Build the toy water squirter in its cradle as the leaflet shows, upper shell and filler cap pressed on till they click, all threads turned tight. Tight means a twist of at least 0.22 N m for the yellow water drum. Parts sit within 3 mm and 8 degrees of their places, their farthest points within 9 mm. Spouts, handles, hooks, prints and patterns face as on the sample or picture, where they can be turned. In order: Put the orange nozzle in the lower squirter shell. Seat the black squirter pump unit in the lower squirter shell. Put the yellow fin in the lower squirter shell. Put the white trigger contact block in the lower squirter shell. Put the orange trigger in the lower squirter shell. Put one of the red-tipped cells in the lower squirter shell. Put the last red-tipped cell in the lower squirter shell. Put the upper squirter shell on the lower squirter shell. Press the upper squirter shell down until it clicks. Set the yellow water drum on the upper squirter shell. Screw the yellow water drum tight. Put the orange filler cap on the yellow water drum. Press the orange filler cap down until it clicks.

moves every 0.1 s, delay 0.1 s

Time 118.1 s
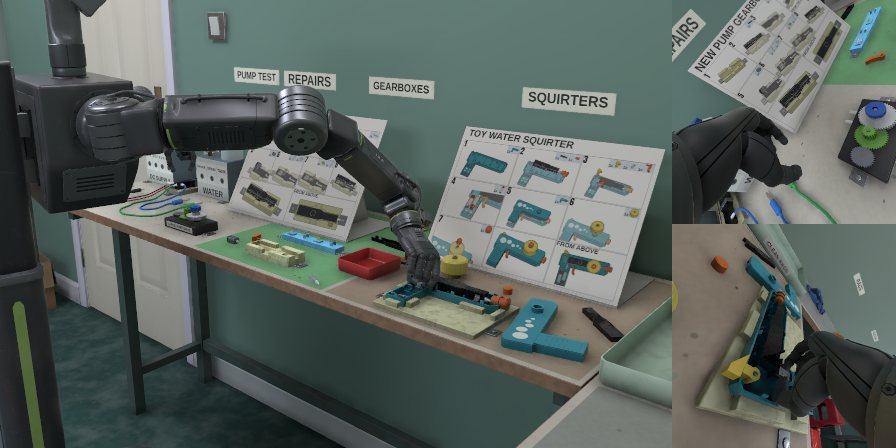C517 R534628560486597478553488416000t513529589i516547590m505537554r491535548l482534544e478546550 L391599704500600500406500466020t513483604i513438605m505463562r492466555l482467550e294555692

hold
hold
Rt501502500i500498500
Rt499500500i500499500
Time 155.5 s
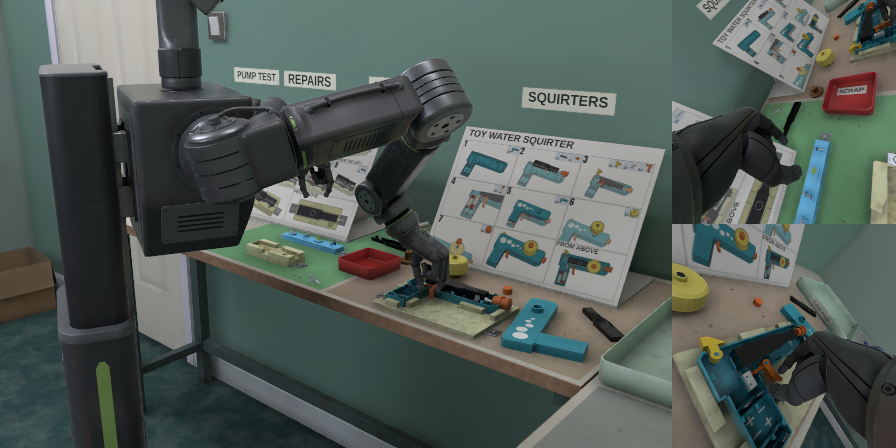C517 R538622553500600500595500467010t513522605i513553605m506536562r491534555l482533549e528531503 L483599634500600500401500488020t513483604i513438605m505463562r492466555l482467550e385554644

R500478498t499505499
R499485498
R499491499t500504499e496490501
R500495499t500502500e496492504
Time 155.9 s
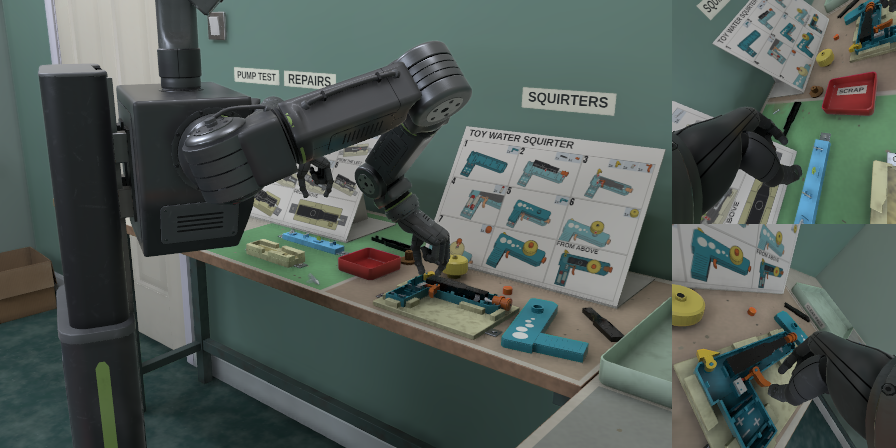C517 R538615553500600500595500467008t513524605i513553605m506536562r491534555l482533550e527525501 L483599634500600500401500488020t513483604i513438605m505463562r492466555l482467550e385554644

hold
hold
hold
hold
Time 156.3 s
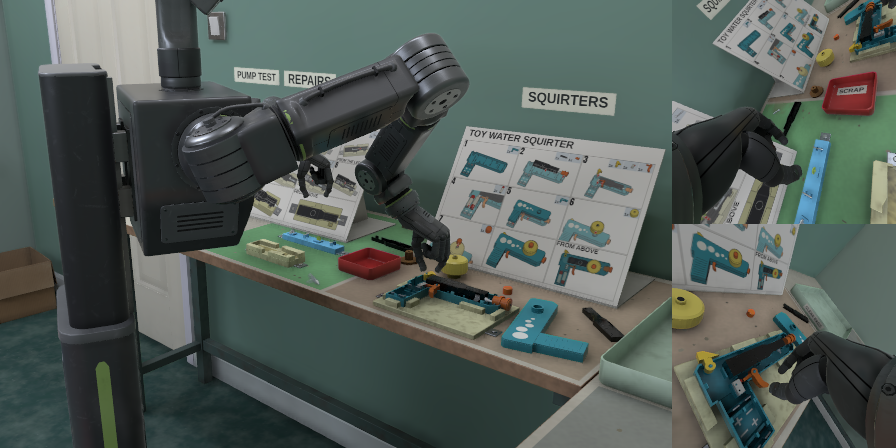C517 R538614553500600500594500467006t513526605i513553605m506536562r491534555l482533550e526523502 L483599634500600500401500488020t513483604i513438605m505463562r492466555l482467550e385554644

R499499499
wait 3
R500508498
R501516497
R501521497
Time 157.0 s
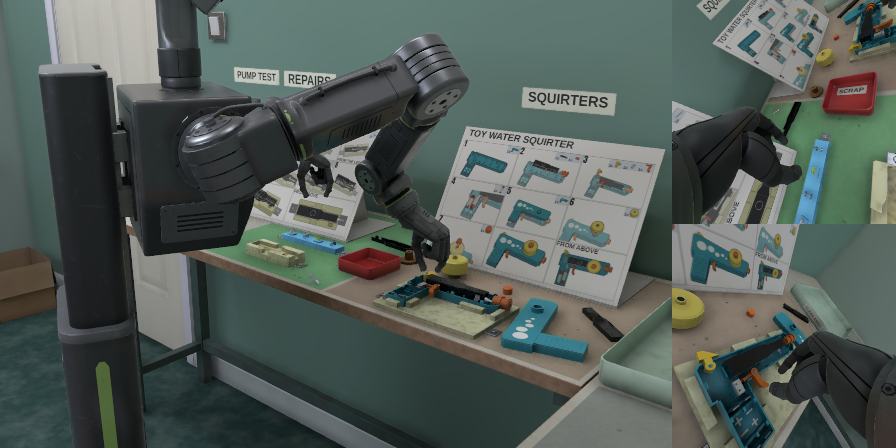C517 R538614553500600500595500467006t513526605i513553605m506536562r491534555l482533550e527524502 L483599634500600500401500488020t513483604i513438605m505463562r492466555l482467550e385554644

R500521497
R499518497
R499513498
R498508499
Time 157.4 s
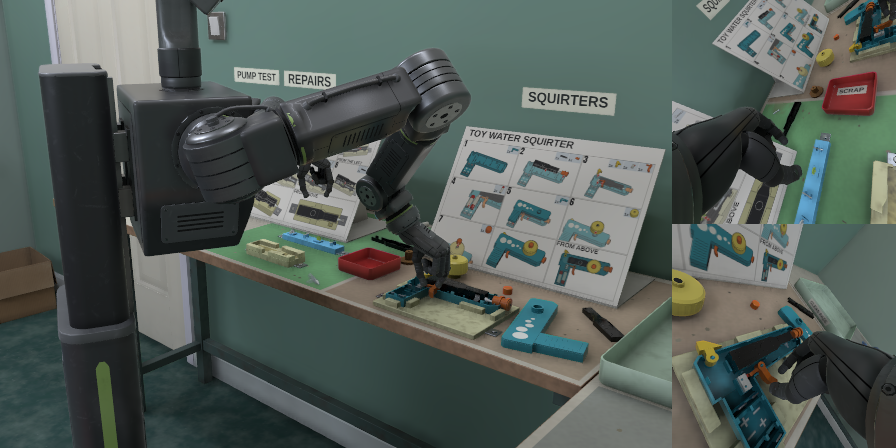C517 R538621552500600500595500467006t513526605i513553605m506536562r491534555l482533550e528529504 L483599634500600500401500488020t513483604i513438605m505463562r492466555l482467550e385554644

R497503500
R497500500
R497499499
R497499499
